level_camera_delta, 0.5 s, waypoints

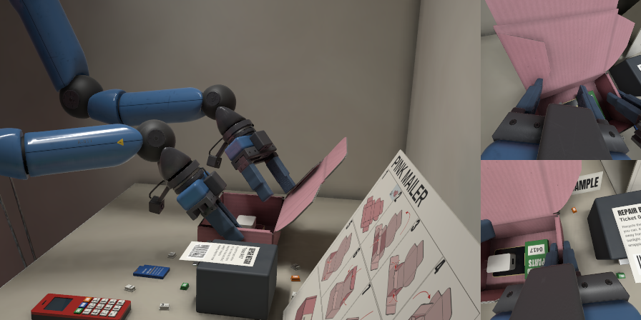R 1 378 964, 66 74 -10, -15 0 -99, 13. L 82 327 1092, 55 71 -44, -62 0 -79, 70. Base. Camera 1233, 1 24 97, 100 -3 0

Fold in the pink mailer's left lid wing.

R500508500500499501494 L440484516501498500501
